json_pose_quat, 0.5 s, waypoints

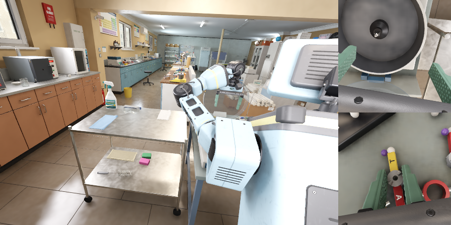R 559 -334 22, 67 1 -74, 2 -100 0, 23. L 490 202 348, 0 0 -100, 0 100 0, 110. Base. Camera -337 353 618, 89 20 -40, 25 -97 6
{"right": {"position": [0.559, -0.334, 0.022], "rotation": [0.004, -0.934, -0.007, -0.358], "gripper": 0.023}, "left": {"position": [0.490, 0.202, 0.348], "rotation": [0.000, 0.000, -1.000, 0.000], "gripper": 0.110}, "base": [0.000, 0.000, 0.000]}

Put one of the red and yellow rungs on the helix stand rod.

{"right": {"position": [0.539, -0.316, 0.127], "rotation": [-0.031, -0.962, 0.170, -0.213], "gripper": 0.000}}
